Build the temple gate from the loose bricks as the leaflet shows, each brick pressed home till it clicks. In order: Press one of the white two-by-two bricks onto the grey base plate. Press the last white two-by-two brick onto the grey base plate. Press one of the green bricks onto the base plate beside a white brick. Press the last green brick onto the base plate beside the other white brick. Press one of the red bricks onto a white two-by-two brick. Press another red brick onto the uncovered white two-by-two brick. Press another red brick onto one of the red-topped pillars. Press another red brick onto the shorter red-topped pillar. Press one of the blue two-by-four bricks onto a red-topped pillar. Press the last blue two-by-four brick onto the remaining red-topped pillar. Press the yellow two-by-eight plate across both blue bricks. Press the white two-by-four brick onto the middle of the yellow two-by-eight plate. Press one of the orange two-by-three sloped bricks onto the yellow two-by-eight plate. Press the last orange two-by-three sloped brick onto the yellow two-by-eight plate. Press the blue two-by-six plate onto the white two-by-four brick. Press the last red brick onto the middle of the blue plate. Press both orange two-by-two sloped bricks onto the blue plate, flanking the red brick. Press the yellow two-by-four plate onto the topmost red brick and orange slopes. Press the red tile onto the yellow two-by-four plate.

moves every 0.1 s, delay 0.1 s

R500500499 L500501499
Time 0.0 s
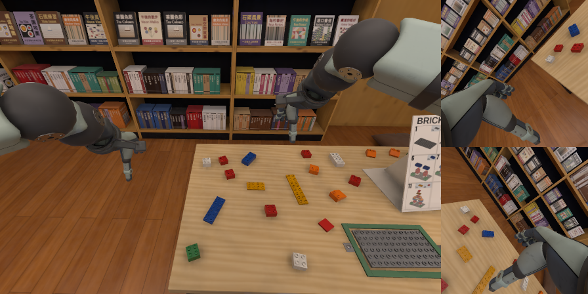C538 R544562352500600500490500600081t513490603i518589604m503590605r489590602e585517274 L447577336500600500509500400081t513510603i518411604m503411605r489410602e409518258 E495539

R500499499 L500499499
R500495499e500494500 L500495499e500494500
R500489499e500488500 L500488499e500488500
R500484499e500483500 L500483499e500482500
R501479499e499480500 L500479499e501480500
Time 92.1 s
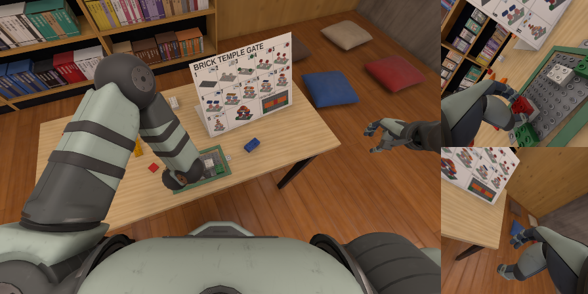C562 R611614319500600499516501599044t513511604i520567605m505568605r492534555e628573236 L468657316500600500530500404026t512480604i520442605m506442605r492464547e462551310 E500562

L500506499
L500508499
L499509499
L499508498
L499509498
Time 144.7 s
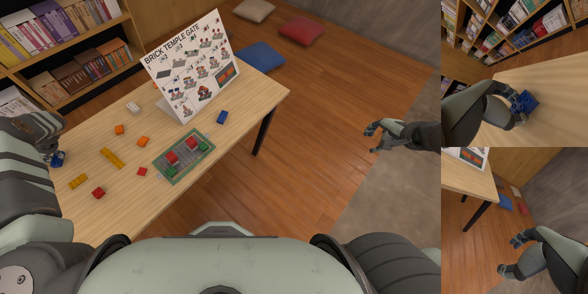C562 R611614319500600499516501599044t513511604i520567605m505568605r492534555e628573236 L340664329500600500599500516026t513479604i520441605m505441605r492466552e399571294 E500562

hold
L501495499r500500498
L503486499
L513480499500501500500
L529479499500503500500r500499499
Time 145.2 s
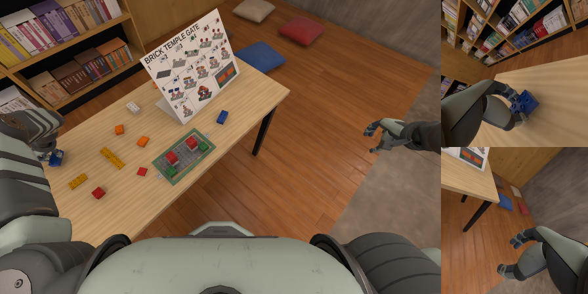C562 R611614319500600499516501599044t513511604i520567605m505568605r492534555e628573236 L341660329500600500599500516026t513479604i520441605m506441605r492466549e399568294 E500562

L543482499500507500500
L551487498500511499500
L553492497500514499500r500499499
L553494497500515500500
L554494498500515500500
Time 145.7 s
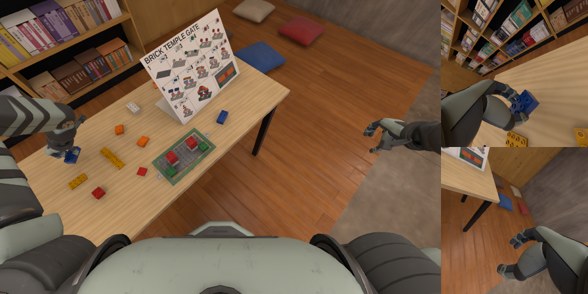C562 R611614319500600499516501599044t513511604i520567605m505568605r492534555e628573236 L366652329500600500600500498026t513479604i520441605m506441605r492465548e398550292 E500562

L554494498500514499500e510486504
L554494498500514499500e512489506
L553494498500514500500
L553494498500515500500
L553494498500515500500
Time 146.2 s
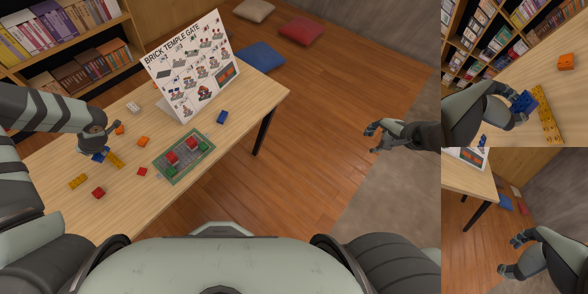C562 R611614319500600499516501599044t513511604i520567605m505568605r492534555e628573236 L395648328499600501596501471026t513479604i520441605m506441605r492465547e405542295 E500562

L553494498499514499500
L553494498499514499500
L553494498500515500500t501477493r500499499
L552494498500515500500
L553494498500514500500e535498511
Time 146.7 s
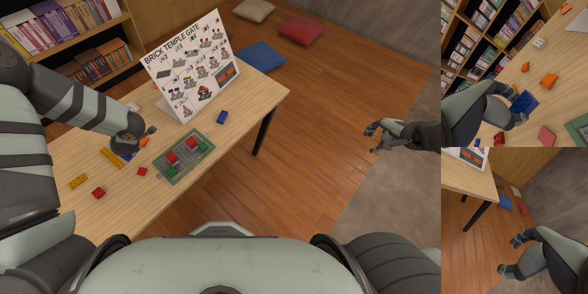C562 R611614319500600499516501599044t513511604i520567605m505568605r492534555e628573236 L424645327500600500584500446026t512480604i520441605m506441605r492464547e422538303 E500562

L553494497500514500500e536498509
L551496497500513500500
L548497498500511500500t502475492i499512497m499512496
L539502499500507499500
L525508499500503499500
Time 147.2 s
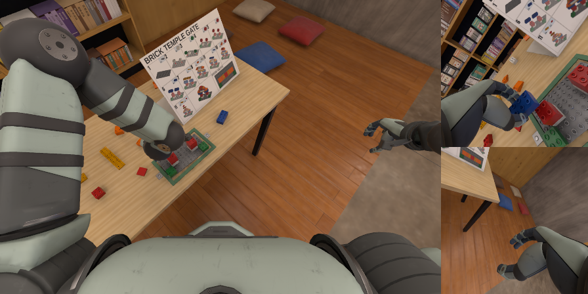C562 R611614319500600499516501599044t513511604i520567605m505568605r492534555e628573236 L451642326499600500569500428026t511480604i520442605m505441605r492464546e442537307 E500562

L512509499
L503505499
L500502499
hold
hold
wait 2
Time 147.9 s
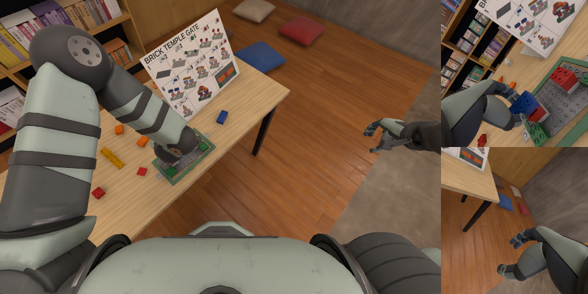C562 R611614319500600499516501599044t513511604i520567605m505568605r492534555e628573236 L456645326500600500568500427026t511480604i520442605m505441605r492464546e449540309 E500562

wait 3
L498501500
Lt504476492
hold
hold
L500504500501499501500t503472490i499514496m500513495
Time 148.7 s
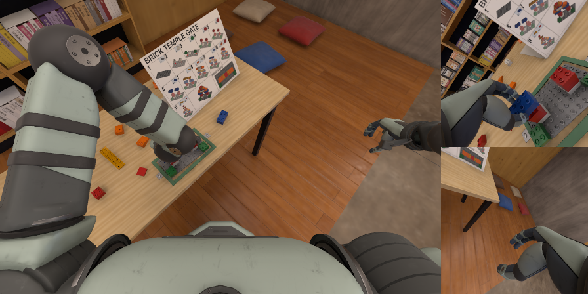C562 R611614319500600499516501599044t513511604i520567605m505568605r492534555e628573236 L455645326500600500568500427026t512480604i520442605m505441605r492464546e448540309 E500562

L500508501502497502500
L500508502
L500505502501499500500t503472489i498514496
L498503501
L497502499
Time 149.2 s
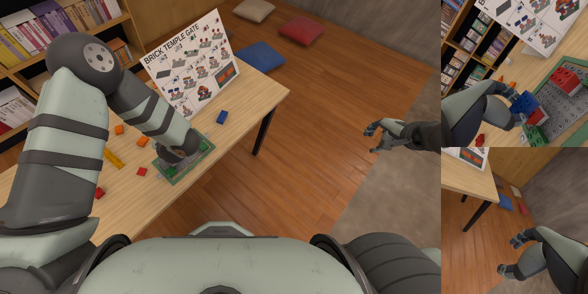C562 R611614319500600499516501599044t513511604i520567605m505568605r492534555e628573236 L456647327499600502571502429026t512480604i521442605m506441605r492464546e451543310 E500562

L497502497
L498502496
L501502496
L503502498
L503502500
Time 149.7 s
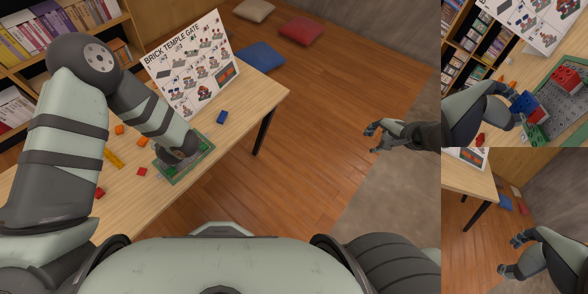C562 R611614319500600499516501599044t513511604i520567605m505568605r492534555e628573236 L455647326499600502571502429026t512479604i520442605m506441605r492464546e451543310 E500562

L501502502
L498501502
L496501501
L497502499
L498502497
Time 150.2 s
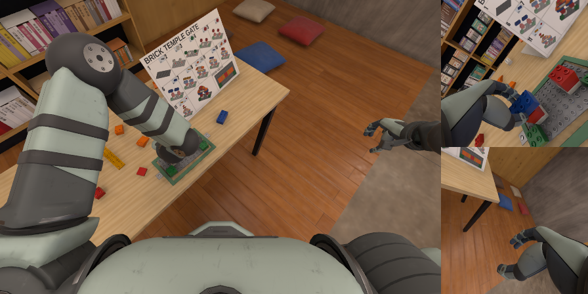C562 R611614319500600499516501599044t513511604i520567605m505568605r492534555e628573236 L455648327499600502571502429026t512480604i520442605m506441605r492464546e451543310 E500562

L499503498
L499504499
L500506499
L500507499
L499508499t504472490i498515495m499514495
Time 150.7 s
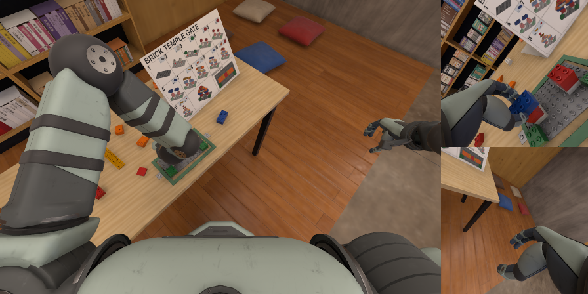C561 R611614319500600499516501599044t513511604i520567605m505568605r492534555e628573236 L455648327499600502571503429026t512480604i520442605m506441605r492464546e451543310 E500562

L499508499
L499509499
hold
L499510499
L499509499
L500507499
L500504499
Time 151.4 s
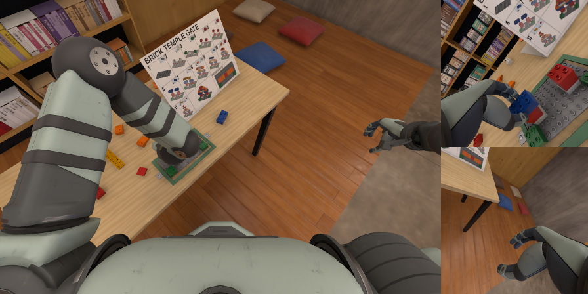C561 R611614320500600499516501599044t513511604i520567605m505568605r492534555e628573236 L455649327498600503570503429026t512480604i520442605m505442604r492464546e451544311 E500562

hold
hold
hold
R490504503500499500500 L499504499t501485496i499507498m500507498
R479508507500497500500 L500502499t500501500i500501500m500501500
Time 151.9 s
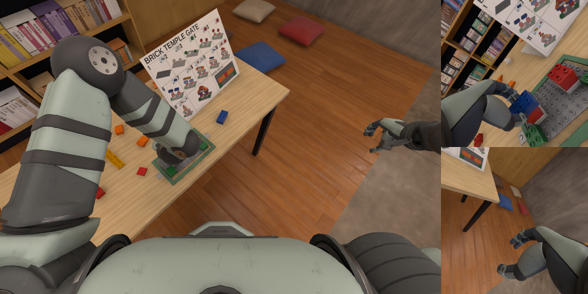C561 R611614320500600499516501599044t513511604i520567605m505568605r492534555e628573236 L455649327499600502571503429026t512480604i520442605m505442604r492464546e451544310 E500562

R469512511500493500500 Li500499500m500499500
R461515514500488500500 L500502499
R457517515501484500500 L500501499t501500500i500499500m500499500
R456517515501482500500 L499498499t500501500i500499500m500499500
R456517515500481500500 L496491498t500504500i500495500m500495500
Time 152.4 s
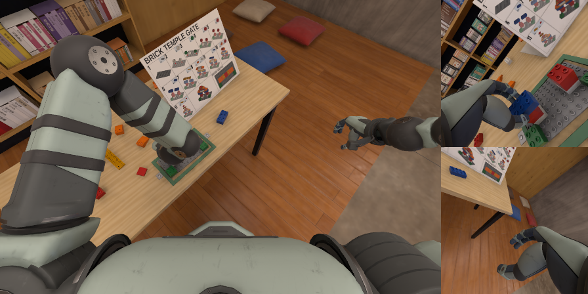C562 R592621326500600499496501600044t513511604i520567605m505568605r492534555e628565245 L456649327499600502571502429030t512483604i520440605m505440605r492464546e452544310 E500562

R455517516500481501500 L490483498t500509500i500491500m500491500r500501504
R455517516501481501500 L476478497500503500500t500506500i500493500m500493500e470478492
R455517515501482501500 L462478496499507500500i499497500m500497500r500501504e452476487
R455517515501482500500 L453481494499511499500r500501505e438477479
R455517516501481500500 L450484493499513499500e426481469
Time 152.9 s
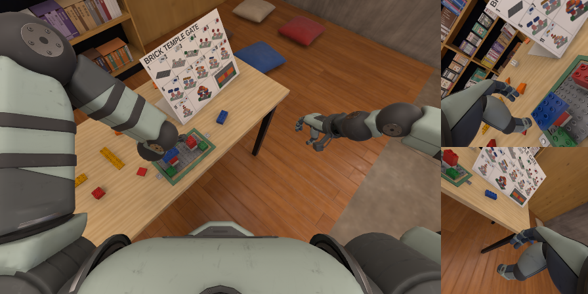C562 R571629334500600499466501594044t513511604i520567605m505568605r492534555e623554265 L446640326498600502567502426045t512489604i520432605m506432605r492465550e439535306 E500562

R455517516501481501500 L450485493499514500500t500499500r500501504e415487455
R456517515500482501500 L450486493499514500500e410496438
R458516514500483501500 L453486493500514500500
R460515513501484501500 L456486493500513500500
R469512510501487501500 L467489494499511500500e448527429
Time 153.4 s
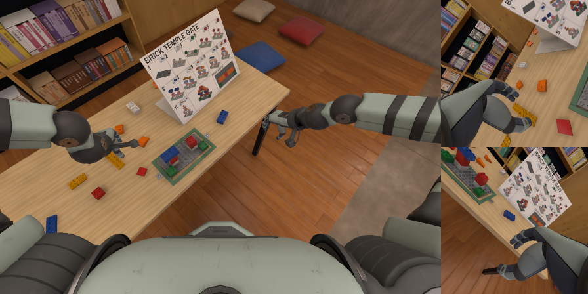C562 R548638343501600499437501577044t513511604i520567605m505568605r492534555e610553287 L420630323499600501547501412044t512489604i520433605m506432605r492466555e396530278 E500562

R480508507501491500500 L480493495499508499500e468527449
R487507505500494500500 L486494497499506500500e483517466
R488506504500494500500 L489496497499505500500e502486485
R487506504500494501500 L487495496500504500500e524449502
R487506504500494501500 L484492496500504501500e528449503
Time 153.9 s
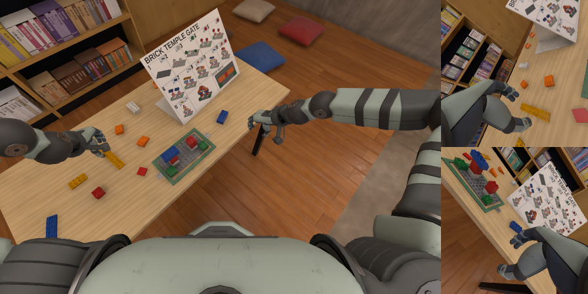C562 R536643347501600500423501564044t513511604i520567605m505568605r492534555e601555297 L407626321501600500533500405044t512489604i520433605m506432605r492466555e381537254 E500562

R484507506501493500500 L482489496500505500500e524461498
R475510509501490500500 L475485494500507499500e530460499
R466513511500486500500 L469480493500509500500e535460501
R462516513500486500500 L474480494501507500500e528472501
R461515514500487501500 L482484495501504500500e519483500
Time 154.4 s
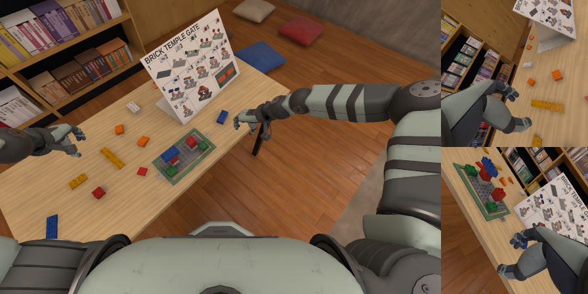C562 R523648353500600500412501548044t513511604i520567605m505568605r492534555e590559304 L394617318499600499520499402044t512489604i520433605m506432605r492466555e397513254 E500562

R468512511501491501500 L490491496e510492500
R477509507501496500500
R488505503
R496502500500500500500
hold
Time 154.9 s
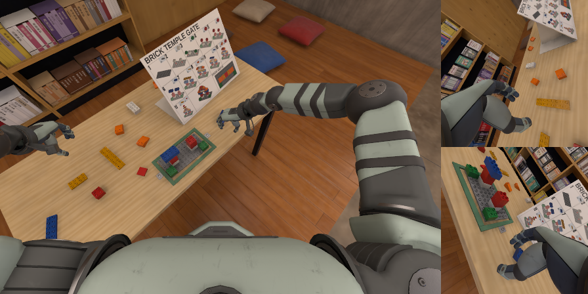C562 R510653357500600500408500539044t513511604i520567605m505568605r492534555e575564310 L390614317500600500518500402044t512489604i520433605m506432605r492466555e402508254 E500562

hold
hold
hold
R501501499
R502501499 L501501499
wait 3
B502501500
B512504500
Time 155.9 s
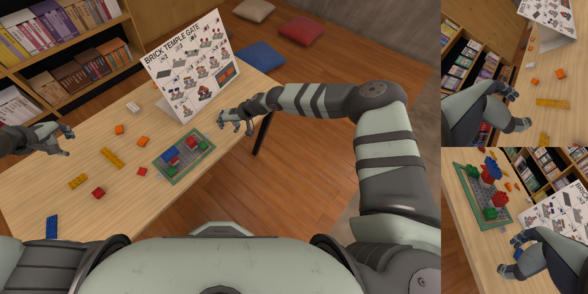C562 R510653357500600500408500539044t513511604i520567605m505568605r492534555e575564310 L390614317500600500518500402044t512489604i520433605m506432605r492466555e402508254 E500562

B525509499
B536512498
B540513498
B537513498
B529510498
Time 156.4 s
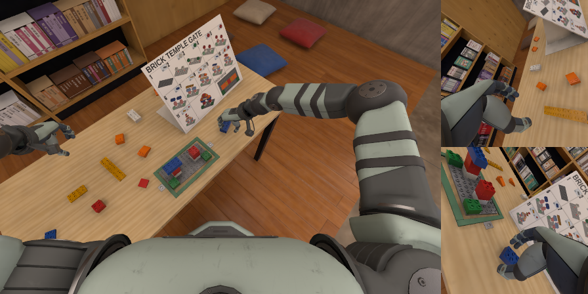C562 R510653357500600500408500539044t513511604i520567605m505568605r492534555e575565310 L391614317500600500518500402044t512489604i520433605m506432605r492466555e402508254 E500562

B516505499
hold
hold
hold
hold
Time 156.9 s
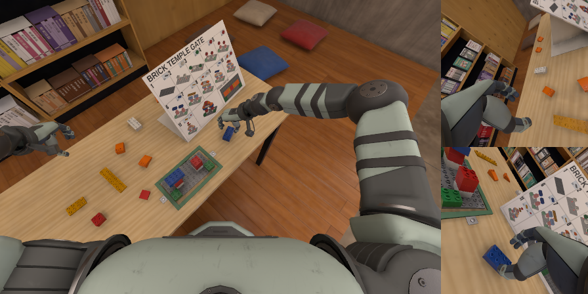C562 R510653357500600500408500539044t513511604i520567605m505568605r492534555e575564310 L390614317500600500518500402044t512489604i520433605m506432605r492466555e402508254 E500562

hold
hold
hold
R500502500
R499504501
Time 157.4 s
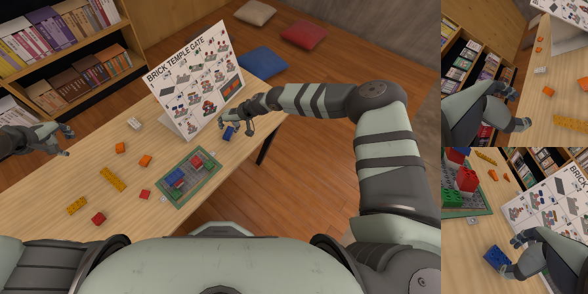C562 R510653357500600500408500539044t513511604i520567605m505568605r492534555e575564310 L390614317500600500518500402044t512489604i520433605m506432605r492466555e402508254 E500562

hold
hold
hold
hold
hold
R502507502
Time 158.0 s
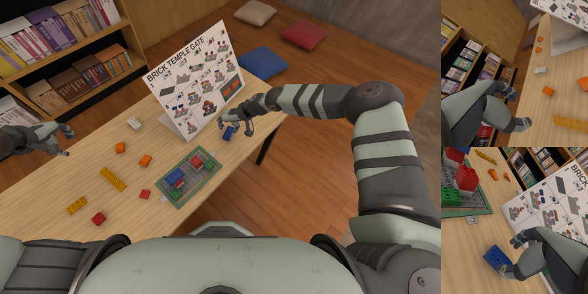C562 R510654357500600500408500539044t513511604i520567605m505568605r492534555e574565310 L390614317500600500518500402044t512489604i520433605m506432605r492466555e402508254 E500562

R503513504500499500500
R502518503
R502519502500499500500
R501516500
R500511499
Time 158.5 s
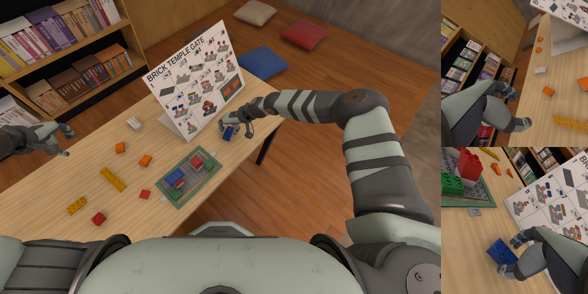C562 R511661359500600500407500537044t513511604i520567605m505568605r492534555e572570311 L390614317500600500518500402044t512489604i520433605m506432605r492466555e402508254 E500562

R501506499
hold
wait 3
Rt500503500i500497500m500497500
Rt500507500i500493500m500493500
R500501499t500510500i500490500m500490500
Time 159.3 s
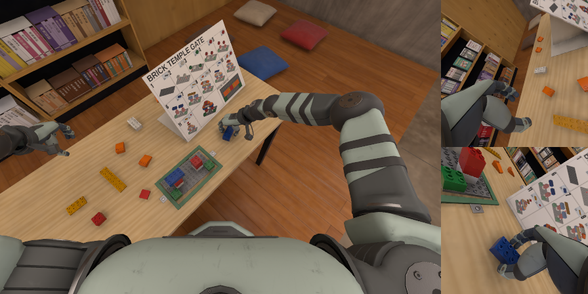C562 R511663359500600500407500537041t513512604i520566605m505566605r492534555e571572311 L390614317500600500518500402044t512489604i520433605m506432605r492466555e402508254 E500562

Rt500511500i500489500m500489500
Rt500509500i500495500m500495500
Rt500503499i500498499m500499499
Rt501513497i499494498m500495498r500500498
Rt502522493i499489497m499490496
Rt502524492i499488496m499489495r500500497
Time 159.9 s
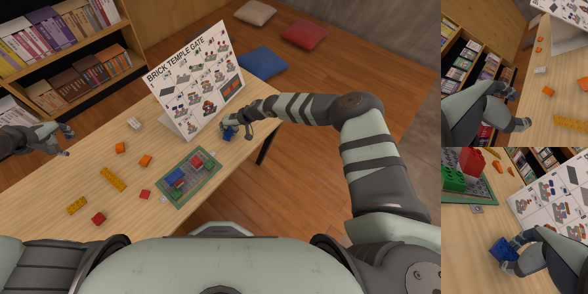C562 R511663359500600500407500537027t513519604i520559605m505559605r492534555e571572311 L390614317500600500518500402044t512489604i520433605m506432605r492466555e402508254 E500562

Rt502525492i499486496m499487495
Ri498486496r500500498
Rr500500498
Rm500488496r500500498
R500495499
R499487498r500500498
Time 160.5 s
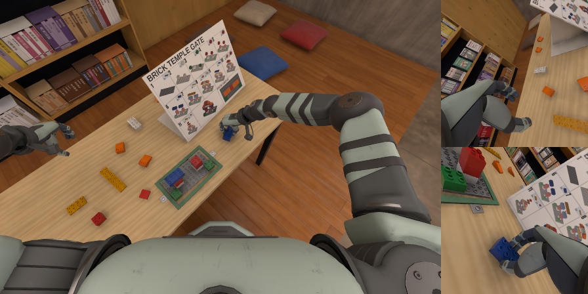C562 R511663359500600500407500537026t513519604i519558605m505558605r492534551e571572311 L390614317500600500518500402044t512489604i520433605m506432605r492466555e402508254 E500562

R494479492500501501500
R486474482500504500500
R479473473500508500500r500501498
R474477466500510500500e503483499
R471481463500511500500e498489500
